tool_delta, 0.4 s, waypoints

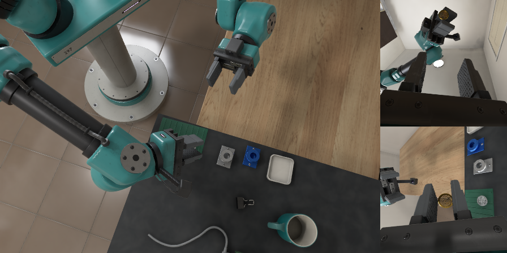R 4 622 124, 80 50 32, -10 65 -76, 24. L 72 595 274, -48 3 -87, 83 -31 -47, 50. Camera 833, -1 96 27, 100 1 0

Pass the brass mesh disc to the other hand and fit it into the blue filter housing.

R506516559478488477497 L489526443500500500500
